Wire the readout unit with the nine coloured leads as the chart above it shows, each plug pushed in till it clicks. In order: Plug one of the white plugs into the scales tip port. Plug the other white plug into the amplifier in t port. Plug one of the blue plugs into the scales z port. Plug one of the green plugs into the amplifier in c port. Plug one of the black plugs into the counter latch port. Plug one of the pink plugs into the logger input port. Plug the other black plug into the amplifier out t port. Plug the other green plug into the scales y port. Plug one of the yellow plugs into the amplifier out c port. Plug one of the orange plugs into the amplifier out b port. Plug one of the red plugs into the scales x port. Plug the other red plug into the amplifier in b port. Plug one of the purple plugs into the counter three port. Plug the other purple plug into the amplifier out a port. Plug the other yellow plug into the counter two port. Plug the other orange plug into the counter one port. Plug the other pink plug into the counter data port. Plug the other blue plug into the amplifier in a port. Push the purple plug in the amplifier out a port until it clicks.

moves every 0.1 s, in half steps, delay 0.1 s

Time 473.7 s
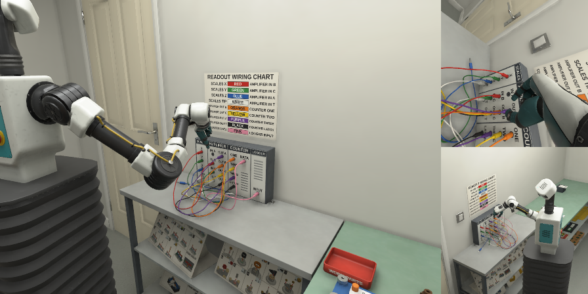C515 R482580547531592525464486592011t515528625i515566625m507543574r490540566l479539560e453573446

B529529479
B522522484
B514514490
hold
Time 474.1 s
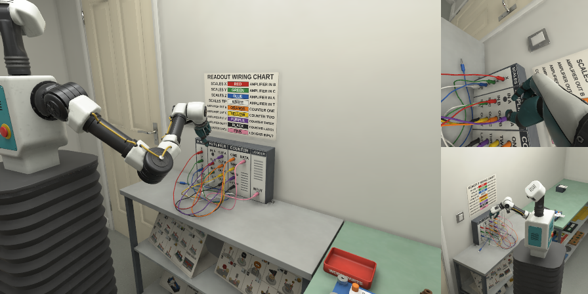C515 R480580555532592523470487594011t515528625i515566625m507543574r490540566l479539560e445572455

hold
hold
hold
hold
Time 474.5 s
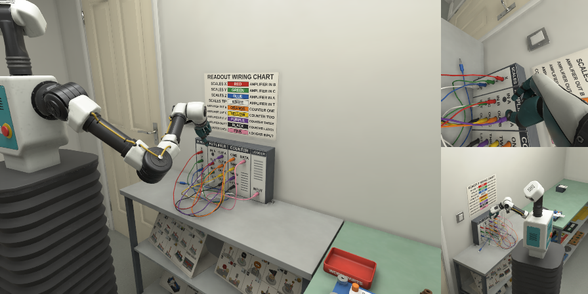C515 R481580555533592523471486595011t515528625i515566625m507543574r490540566l479539560e444572456

hold
R496496502t500499500i500502500
Rt499491502i499512502
Rt499476502i499526502
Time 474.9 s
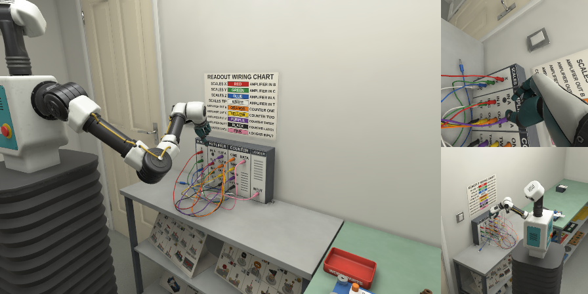C515 R480580556533592523471486595012t515528625i515566625m507543574r490540566l479539560e444573457

Rt500466499i500534498
Rt501469497i501527496
hold
hold
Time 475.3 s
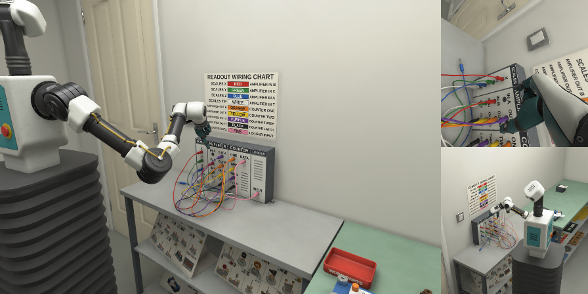C515 R480580555533592523471486595060t515496625i515598626m507543574r490540566l479539560e444573457

hold
hold
R475504520499514516500t500515501i500488501
R452512539498530534500t500516500
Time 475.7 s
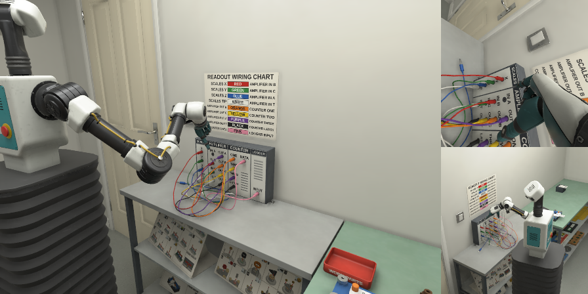C515 R480580555533592523471486595072t515488623i515605624m507543574r490540566l479539560e444573457

R435516552499538544500t500514498i500487500
R437514550499538544500t500509492i500487488
R437516548499538544500t500512485i500486483
R439516546499538544500t500510486i501490485
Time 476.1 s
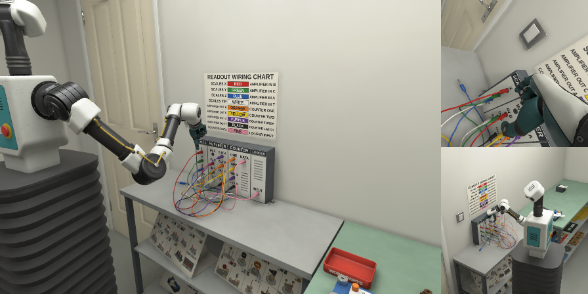C515 R469584564511598517497483598044t516506621i515587623m507543574r490540566l479539560e434582472

R439518546499538544500t501511490i502491493
R441516546499536542500t501510496i501490498
R443524542499534540500t501507498i501489499
R448532537500532536500t501508499i501495500
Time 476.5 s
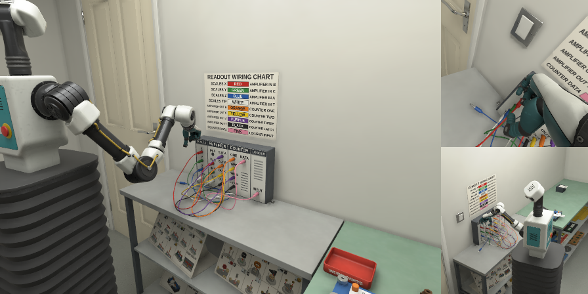C515 R456588573485597517528488595023t516520607i517572608m507543574r490540566l479539560e422587485

R462550527500524526500t500500499i500499500
R471566518499516518500t500502499i501495498m500500498r500500498l500501498
R481580511499510512500t500501500i500498500m499500500r499500500l500501500
R485586509501508510500r500500501
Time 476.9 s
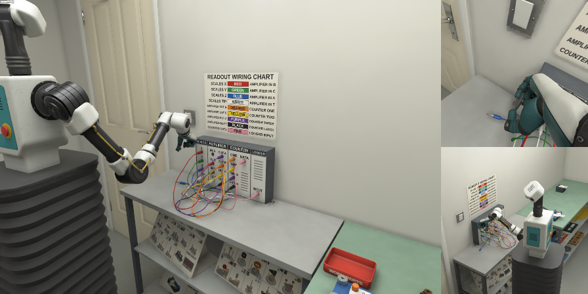C515 R448598579469593520546496589015t517525606i517566607m507543574r490540566l479539560e412590488

R488588507501508508500t500502500i500498500m500500501r500500501l501500500
R486588507500508506500t501508498i501492497m500500498r500501498l501500498
R486586507500506506500t501501500i500501500m500500501r500501500l500499500
R484592505501506508500t500499501r500500501
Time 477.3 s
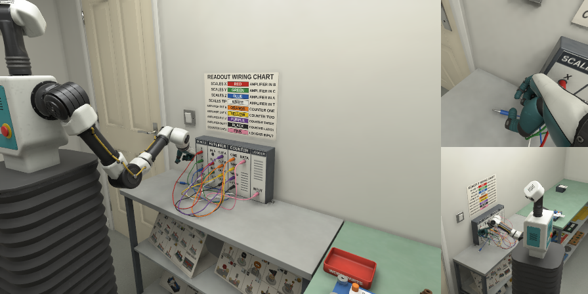C515 R445615581464591522551499586009t517529606i518562607m506543573r490540565l479539559e407594486

R488592507501506508500
R488584507501506508500
R490552505
R496518500
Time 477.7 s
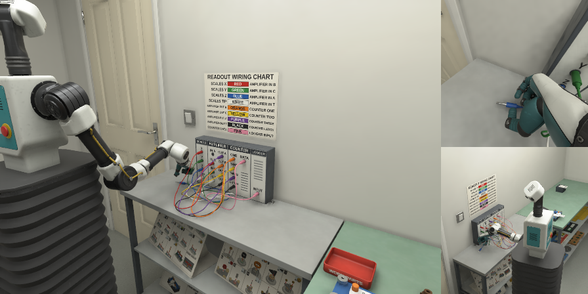C515 R443634583460589523554502584011t517528606i518565607m506543575r490540566l478539560e403595486

R498496500500502498500
R498496498
hold
hold
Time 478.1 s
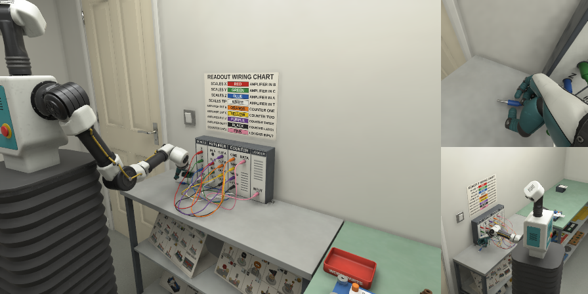C515 R442637583460589524555503583011t517528607i518565607m506543575r490540566l478539560e402595486

hold
R509522511t500501500
R519544519502498502500t500504499i500497499m500500499r500500499l501501499
R519550519t500501500i500499500l501501500
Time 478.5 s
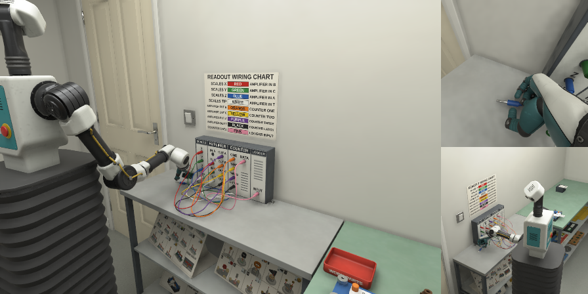C515 R443640584460588524555503584011t517528607i518565607m506543575r490540566l478539560e403595487

R513538511t500503499i500497499l500500499
R502528506t500499500i500501500m500501500r500500501l500500501
R498520500
R498510498i500501501
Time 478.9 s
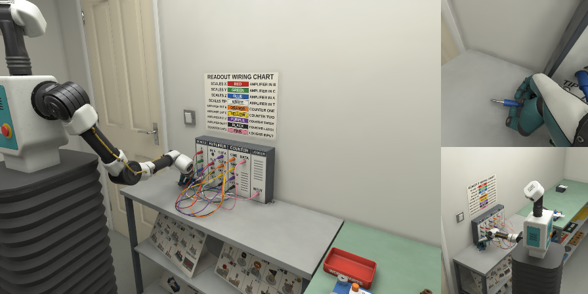C515 R446648587459588524554503584008t517531606i518564607m506543574r490540566l479539559e406592491

hold
hold
R498500498
Rt500505500i500496500
hold
